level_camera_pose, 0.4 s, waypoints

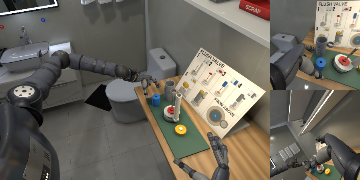R 133 470 249, -40 5 92, 82 -43 38, 96, tips 15 -12 123, 21 106 124, 4 106 125, -13 107 122, -28 104 102. L 52 711 747, 44 83 -35, -63 0 -78, 96, tips 16 12 123, 23 -104 125, 6 -102 126, -10 -40 66, -22 -39 60. Camera 819, -5 68 73, 100 7 0
R533618312460505592582457538096t500500500i500500500m500500500r500500500l500500500 L513678437544583465437500422096t500500500i500500500m500500500r500500500l500500500

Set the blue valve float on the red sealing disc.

R533617312 L514681436544583465438500422093t500493501i501507500m500504499
